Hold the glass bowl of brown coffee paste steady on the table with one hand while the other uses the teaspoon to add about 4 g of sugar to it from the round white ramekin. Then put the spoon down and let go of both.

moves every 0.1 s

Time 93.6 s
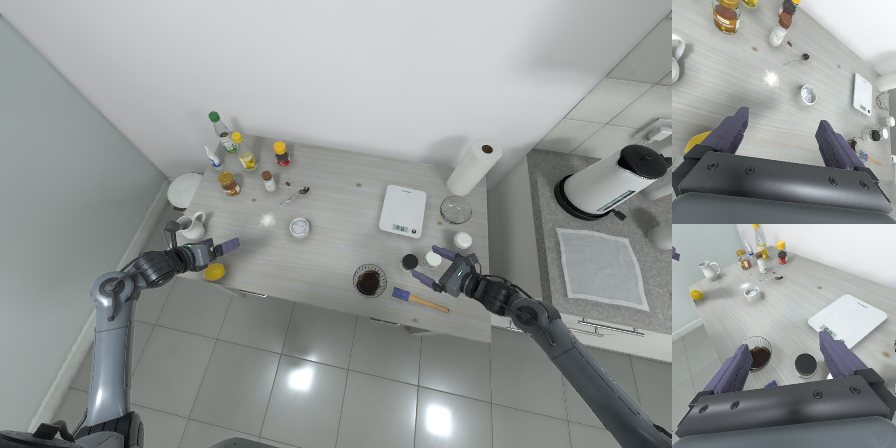C566 R566693307438552559569501572094e621618202 L414691321536573558592464487094e401644208

hold
B499503497
B497510490
B494519480
B491529470
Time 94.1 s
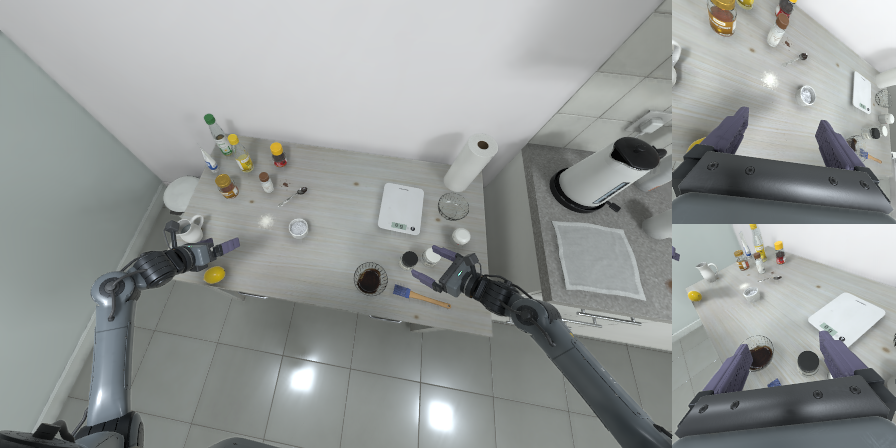C565 R563692309439552560570501571094e618617204 L412690326537573558592464486094e397642211

B488539461
B486547453
B485553446
B484558441
B483562438
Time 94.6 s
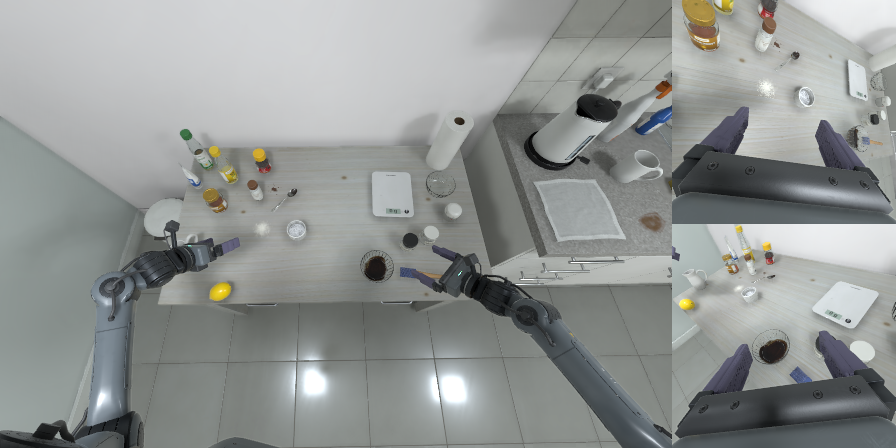C566 R566693303440552560571501571094e622618199 L414692321538573557592464485094e401644205

B483564435
B483564434
B483563435
B483561438
B484557442
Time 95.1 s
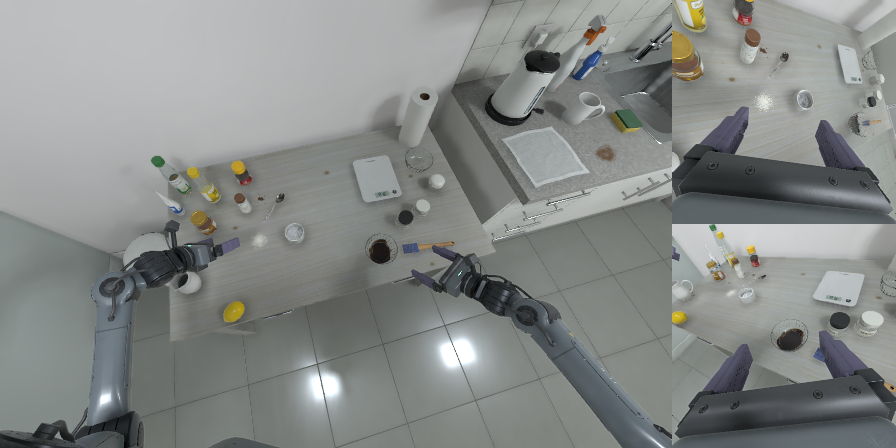C566 R564693306439552560570501571094e621619202 L413692322537573558592464486094e401644207

B486551448
B487545454
B489537462
B492528471
B495518481
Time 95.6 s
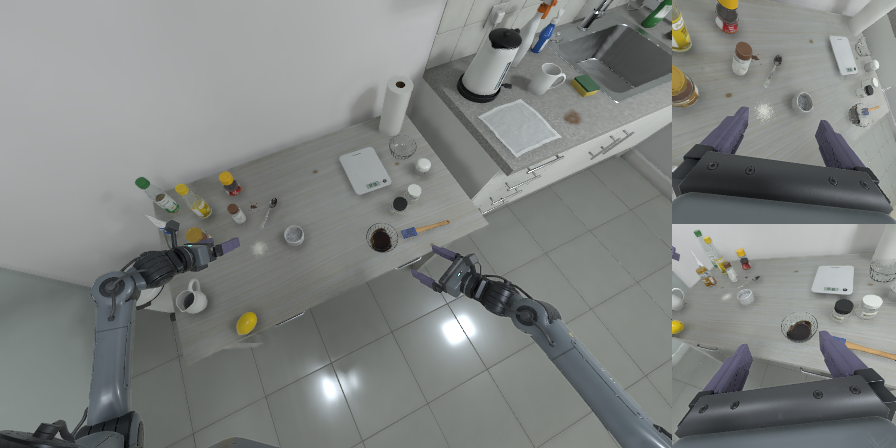C567 R567696303438552558569501573094e624621199 L415693316536573558593464488094e404646202

B497508491
hold
hold
hold
hold
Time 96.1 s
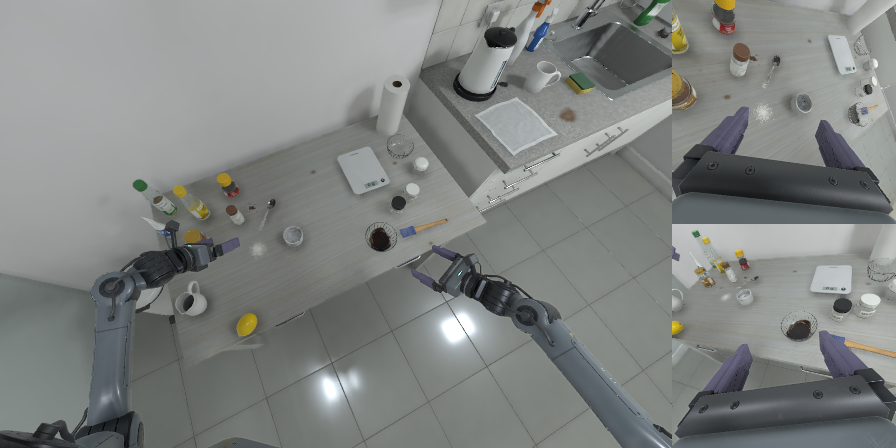C566 R569693307438552559570501572094e624619201 L418692322537573558592464487094e404644208

hold
hold
R500498504500500500460 L500496504501500501460
R500495509499500500460 L501491510502501502460
R499491517498500499460 L502485519503502503460
R498488524498501499460 L503481526504503505500
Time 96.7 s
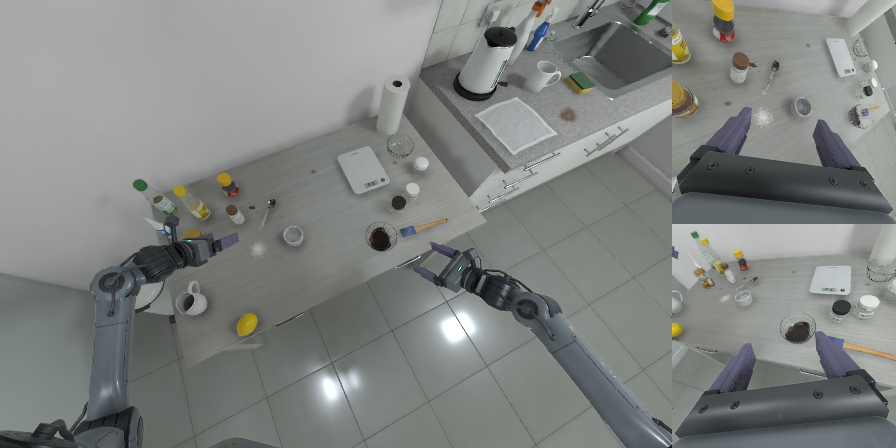C566 R569691311439553558570502572077e624619204 L418688326535572559593467485080e403644211

R497487530497501499460 L505480534506503507460e499501524
R497486534496500499474 L507481539508504508471e502502528
R497486537496500499500 L510489543508504508500e503501529
R495489537496501499500 L511497544508504509500e505501528
R493492537495501498500 L513508542508504509500e508501526
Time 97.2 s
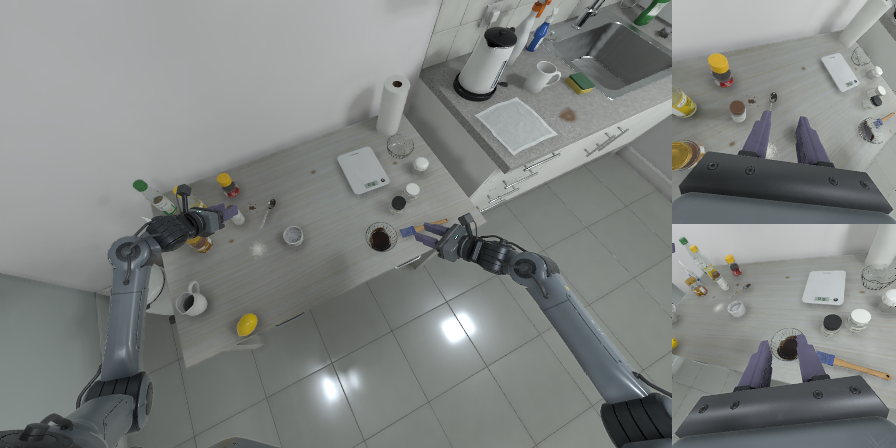C566 R567684329440558555570505571036e619619220 L423681347529569567595484474036e404644226

R493494536495501498500 L515515539508504508500e510501523
R493495534496501499500 L514519533507504507500e506499520
R494499527497500499500 L512520526506503506500e497495518
R495500519498500499500 L507517517504502504500e493494513
R497500513 L504512510503501502500e495496508
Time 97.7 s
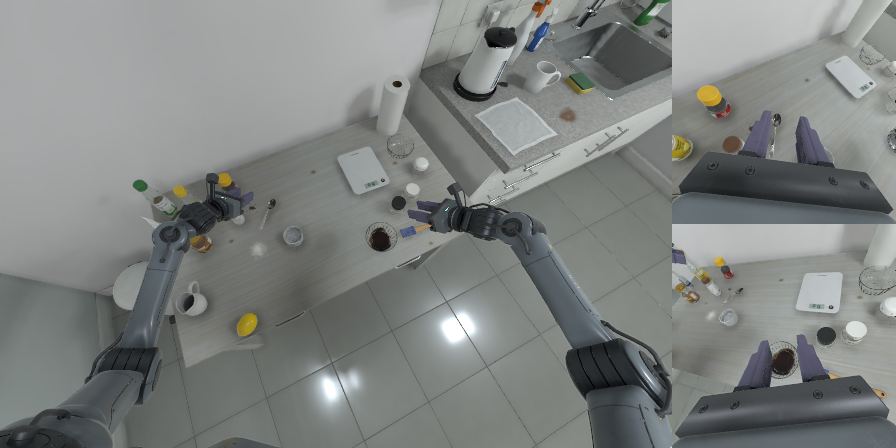C566 R564682346442563552571509570036e610616238 L429690364526564572594499467036e404643237

L502507504501500501500
R500500501 L501502501
hold
hold
R500500500499500500500
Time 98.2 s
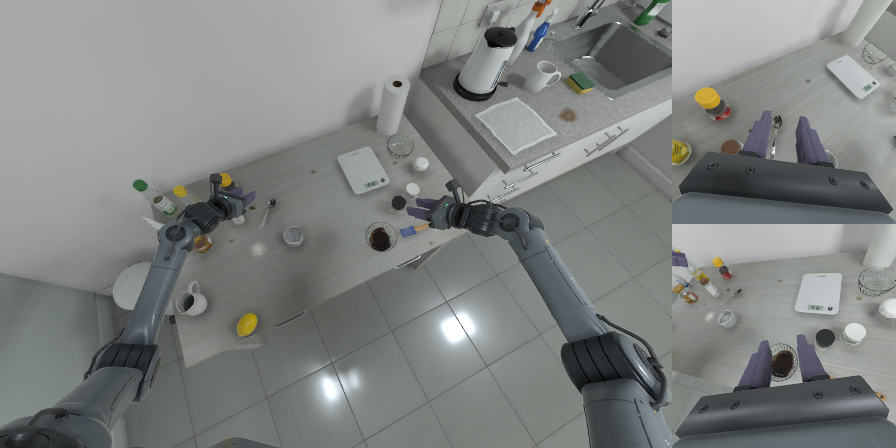C566 R563683347442563551571509570036e609616240 L430691365526563573594500467036e404643238

hold
R500503500e500504500 L500504500e499503499
R500509500e500510499 L500510500e499509499
R499516500e500516499 L500516499e500516499
R500521500e500520500 L500520500e501520499
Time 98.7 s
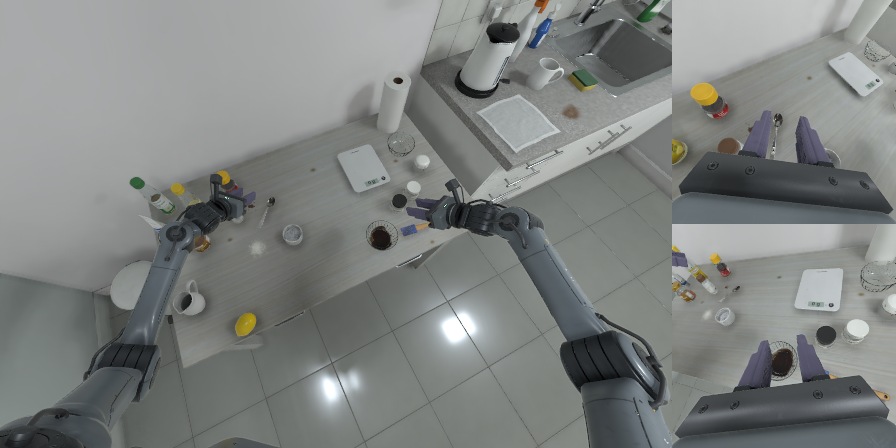C566 R563685345442564551571509570036e609616238 L430694362525563573595500467036e404643236

R500526500e499522500 L500525500e501521500
R500525500e499522500 L500525500e500521500
R500523500e499522500 L500523500e500521500
R500521500e500521499 L500521500e500521500
R500520500e500521499 L500520500e500521500
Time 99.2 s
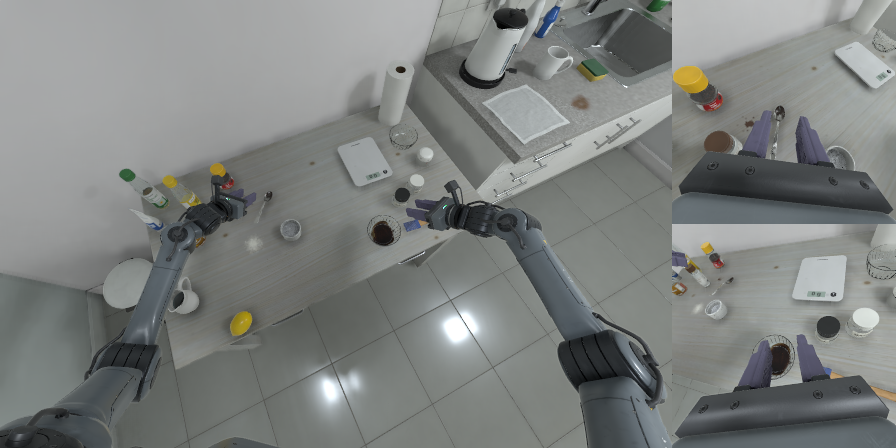C566 R560685348442564551571509570036e605615241 L427693365525563573594500467036e401642239

R500519500e501521499 L500519500e500521500
R500521500e500521499 L500521500e500521500
R500521500e500521499 L500521500e500521500
R500521500e500521500 L500521500e500521500
R500521500e501521500 L500520500e500521500
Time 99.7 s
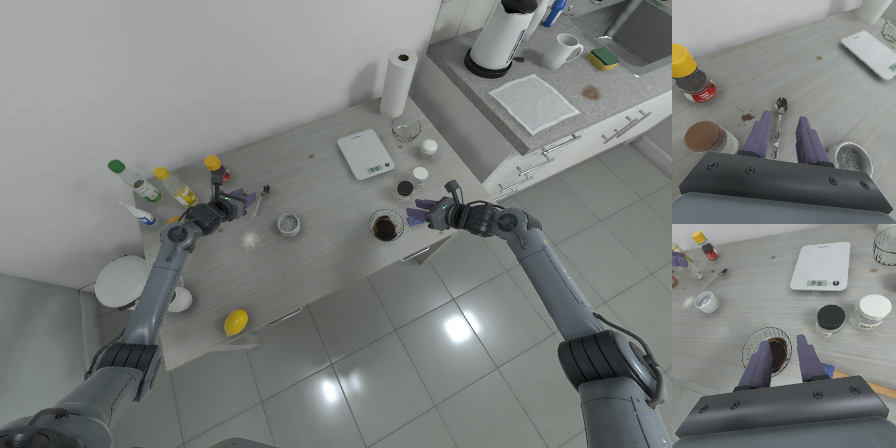C566 R560686344442564551571509570036e605617238 L426695361525563573595500467036e401643235

R500520500e501521499 L500520500e500521500
R500517500e502520499 L499518500e499521500
R500513500e503517498 L500512500e499518499
Re502509499 L500505500
hold
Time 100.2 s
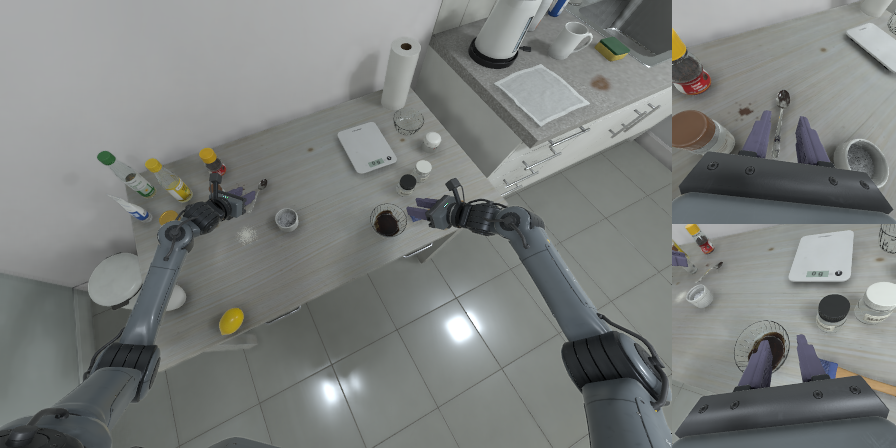C566 R561680350442564551571509570036e607614243 L427689367525563573595500467036e402641240

hold
hold
hold
R496505503 L501506502
R492510507 L502513505e498496507
R487516512 L503521508500501500500e494493513
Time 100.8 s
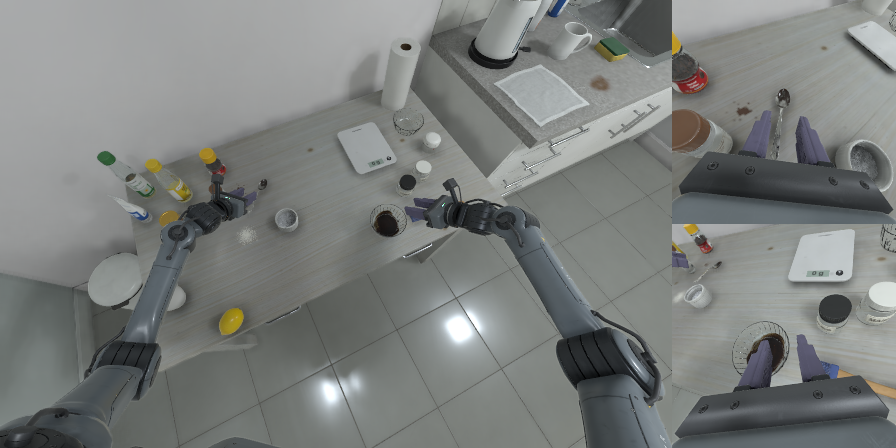C566 R560683351442564551571509570036e605614245 L428692368525564573594500467036e402640242

R484521516501500499500 L502526510e494492517
R484523514 L501525508e499495515
R488522509 L501521505501500500464e502496512
R494520504 L502517502e502498507
R498516501500501500464 L501511500e503500504
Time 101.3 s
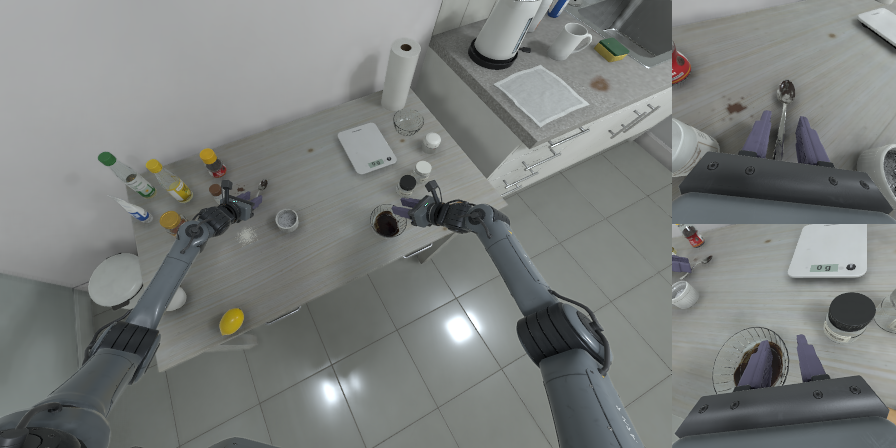C566 R553694357442564551571508570036e592616254 L429705372526563573594500466036e401638249

R499511500 L500506500
R500506499500500500500 L500503500
R500503500
hold
hold
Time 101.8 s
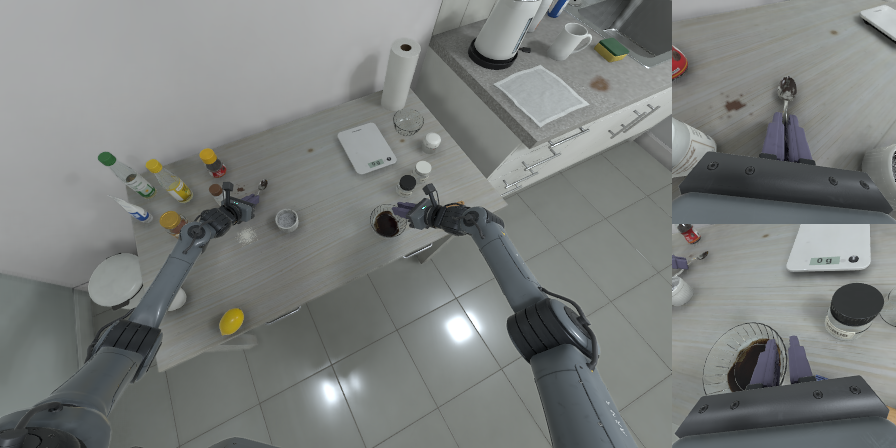C566 R553698357442563552571508570011e589616255 L429706372526563573594500466008e402638249

hold
hold
hold
L500497499499500500509
R500501499500500500509 L501492499
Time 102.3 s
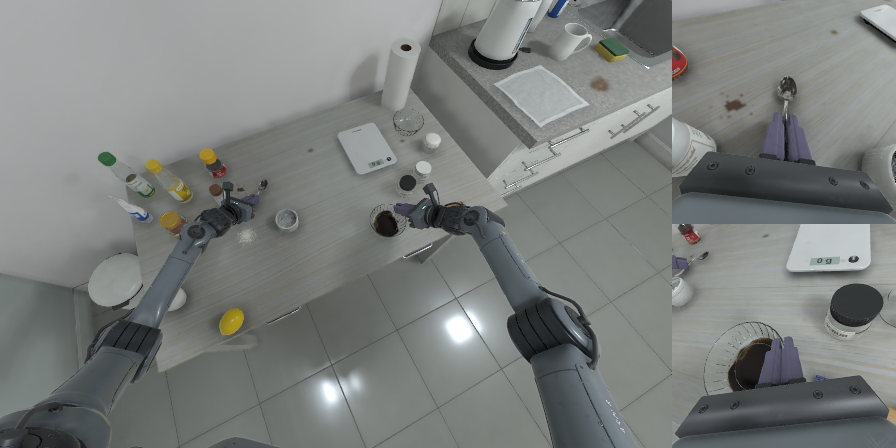C566 R553697357442564551571509570004e589616255 L429706372526563573594500466008e401638249

L503484498498498500500
L505478495497496500500
L510475491494494499500
L514474488492491499500e504505491
R500501500 L518476486490489499500e511508493
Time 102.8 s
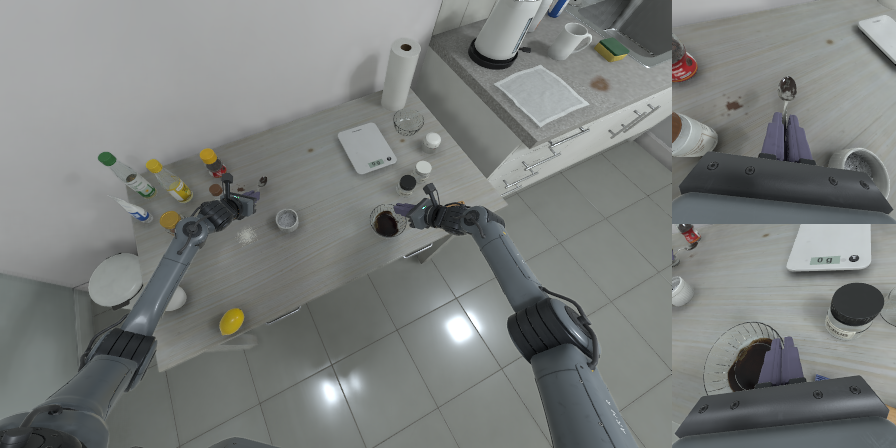C566 R553697357442564551571509570005e589616255 L433694368520569569597497476009e400639245

L520479484489488498500
L521480483488487498500
L520481483488487498500
R500502500 L520484483488487499500
L521486482488487499500
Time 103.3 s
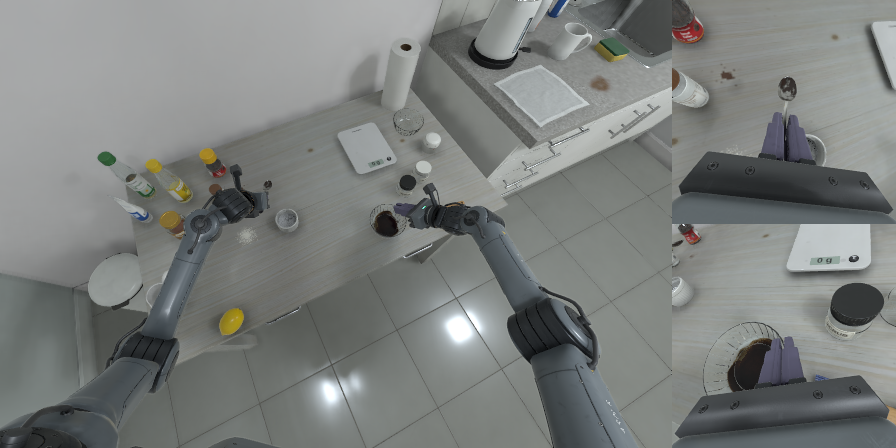C566 R553697357442564551571509570005e589616255 L444683359507583556600491501009e411643245

R500502500500500500500 L521488482488487498500
L521489481488487498500
L521491481488487499500
L521494481488487499500
L521494481488487498500
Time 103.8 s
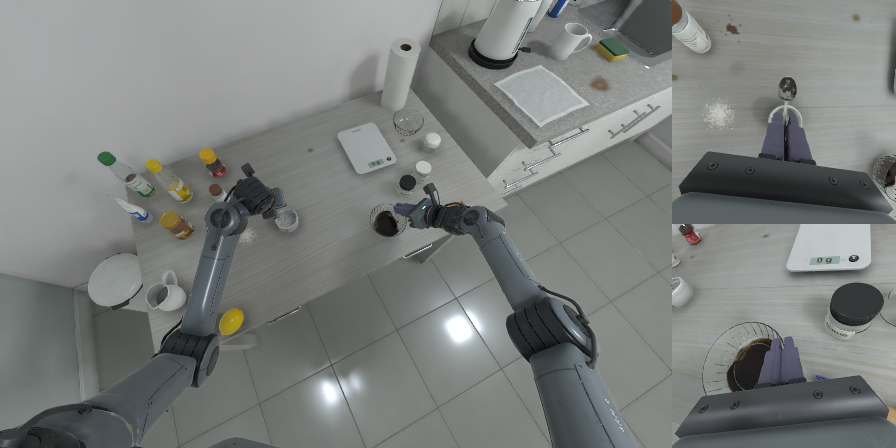C566 R553697357442563551571509570005e589615256 L455677348498593537596491528009e430646247

L520496480488487498500
L521498479488487499500
L520499480489487499500
R500502499499500500500 L518500482490488499500
L515501484491491499500e511499501
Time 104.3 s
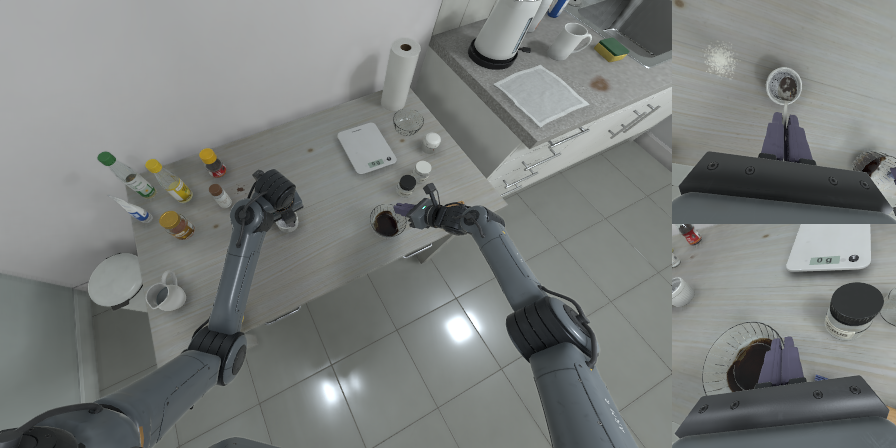C566 R553697357442563551571510570005e588615256 L466676337494599516585497552009e443645248

L511501488493493499500e507499501
L507502492496495499500e505499500
L503501497498498500500
hold
hold
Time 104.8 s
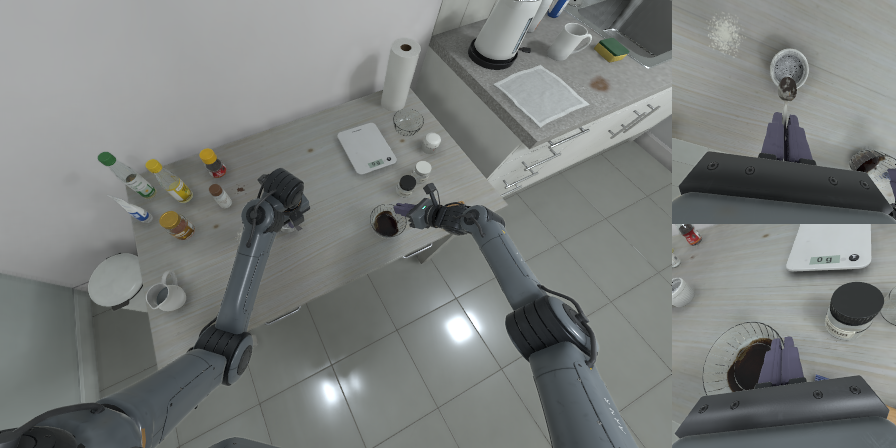C566 R553697357442564551571510570005e588615256 L470676334494600508581500558009e445645248

L499502501498499498500
L498504503496498496500
L498507506493496494500
L497511508490495493500
L496516509490496493500
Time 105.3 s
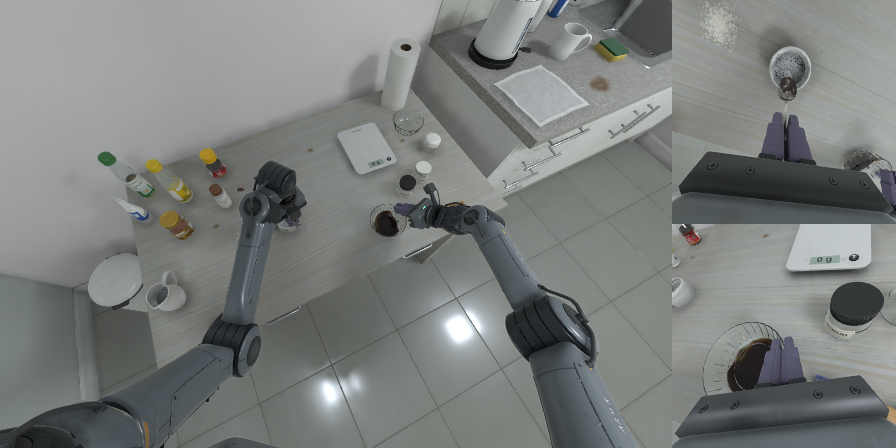C566 R553697357442564551571510569005e588615256 L469680337503600497578500562009e450642252

L495519508493498494500
L496519506498499498500
L496517504503500502500
L496513503507500506500
L497510502510500508500
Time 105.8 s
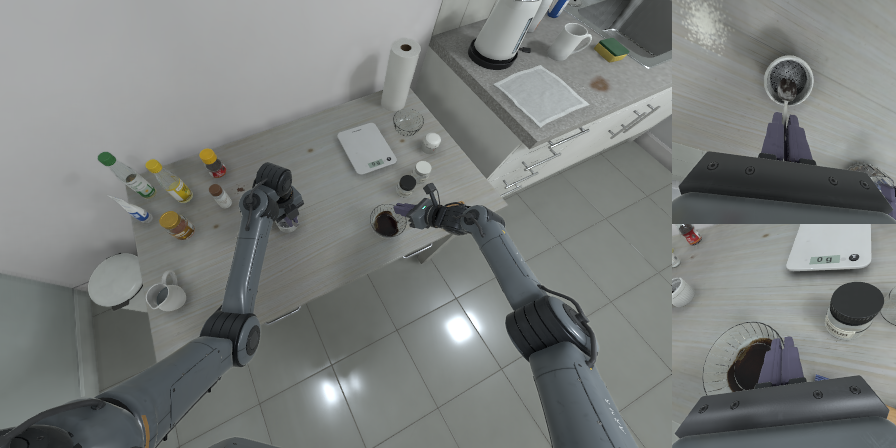C566 R553697357442564551571510570005e588615256 L467689340503600496577500564009e448642255

L499509501511500509500
L500508500511500509500
L500507499511500509500
L501508498511500509500
L501508498511500509500
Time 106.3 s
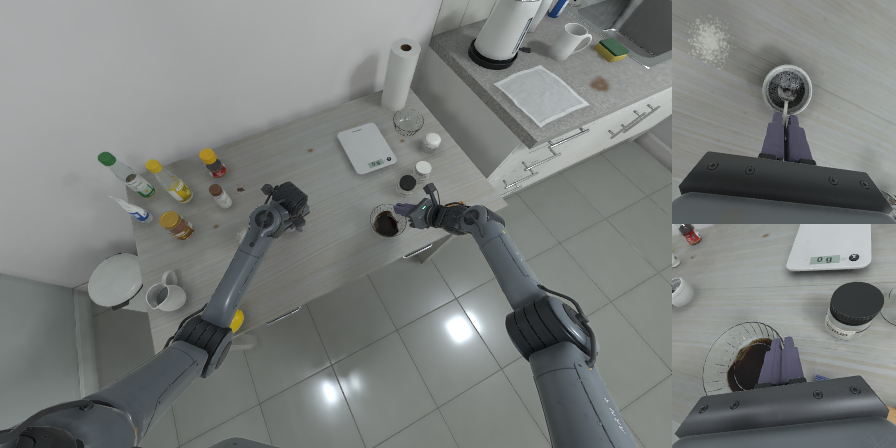C566 R553697357442564551571510570005e588615256 L467693340486598517577500564009e432644252

L501508499511500508500
L501507499511500508500
L501505498511500509500
L502504497510500509500
L502503497510500509500
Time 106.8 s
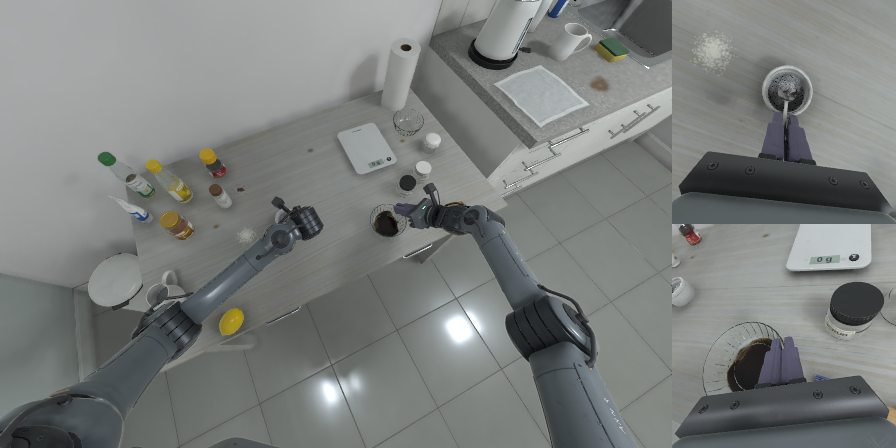C566 R553697357442564551571510570005e588615256 L467696339470588536577500564009e417639259

L502503497511500509500
L502503497511500509500
L502502497510500509500
L502502497510500509500
L502502497510501509500
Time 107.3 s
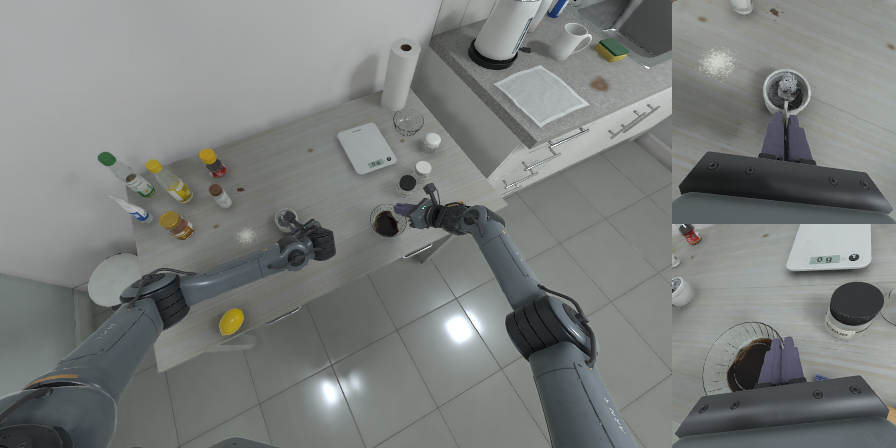C566 R553697357442564551571510569005e588615256 L468698338456572553577500564009e415630272

L502502497511500509500
L502501497511500509500
L502500497510500510500
L501498497510500510500
L502497497511500509500
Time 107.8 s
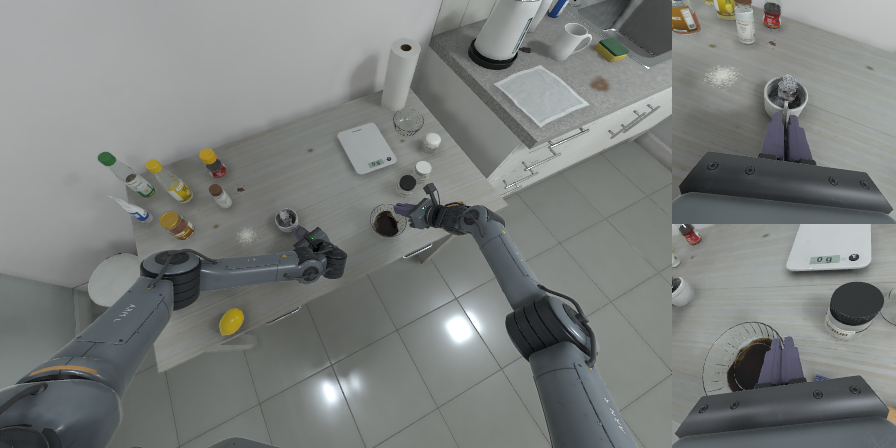C566 R553697357442564551571510569005e588615256 L469698337445551566577500564009e424624281

L501496498510500509500
L501496498509500508500
L501496499507500506500
L500497499505500504500
hold
